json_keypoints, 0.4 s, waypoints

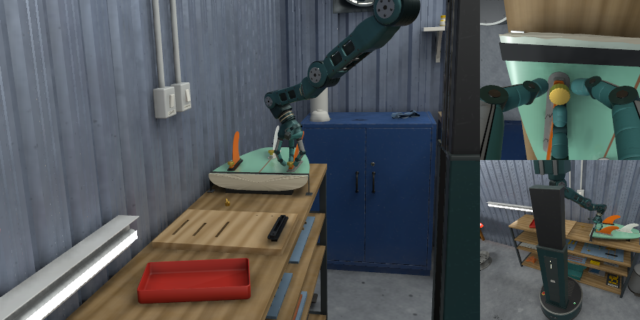R 435 -297 117, 3 -3 -100, 87 -49 4, 32, tips 0 -25 152, 21 12 152, -21 12 152. Base. Camera 202 1680 587, 21 -95 -22, -98 -20 -4
{"arm": {"points": [432.1, -294.1, 236.6, 412.8, -284.4, 115.7, 457.9, -310.0, 117.6], "thumb": [0.0, -24.6, 152.2], "index": [20.8, 12.0, 151.9], "middle": [-21.1, 12.2, 152.2]}, "base": [0.0, 0.0, 0.000]}

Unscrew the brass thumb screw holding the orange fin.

{"arm": {"points": [432.2, -295.3, 235.9, 431.0, -272.1, 115.3, 438.9, -323.6, 116.6], "thumb": [0.0, -23.9, 152.3], "index": [20.6, 11.7, 151.9], "middle": [-21.4, 12.2, 152.3]}, "base": [0.0, 0.0, -0.001]}
